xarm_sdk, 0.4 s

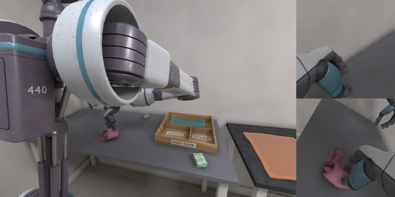R 474 157 73, -5 -19 -98, 38 91 -19, 4, tips 22 50 153, 29 77 153, 5 71 155. L 702 496 139, 14 0 -99, -99 0 -14, 38, tips 22 -29 153, 30 -87 155, 6 -87 154. Base. Camera -280 -379 558, 91 31 -29, 31 -95 -4
right.set_servo_cartesian([474.3, 156.6, 73.3, -169.0, 1.4, 157.6])
right.set_gripper_position(29)
right.move_thumb(22.1, 49.6, 152.9)
right.move_index(29.1, 77.5, 153.3)
right.move_middle(5.1, 70.7, 154.8)
left.set_servo_cartesian([701.8, 495.9, 139.3, -171.7, 0.0, -89.8])
left.set_gripper_position(268)
left.move_thumb(21.6, -29.0, 153.4)
left.move_index(29.8, -86.9, 154.5)
left.move_middle(6.0, -86.9, 154.4)
base.move(0.0, 0.0, 0.0)

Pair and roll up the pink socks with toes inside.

right.set_servo_cartesian([474.6, 193.9, 69.2, -153.5, 0.6, 168.0])
right.set_gripper_position(0)
right.move_thumb(23.6, 67.6, 146.0)
right.move_index(29.1, 69.7, 151.1)
right.move_middle(5.8, 62.7, 151.4)
left.set_servo_cartesian([702.0, 496.2, 138.3, -171.8, 0.0, -89.8])
left.move_thumb(21.6, -29.1, 153.4)
left.move_middle(5.7, -86.6, 154.9)
base.move(0.0, -0.2, 0.0)
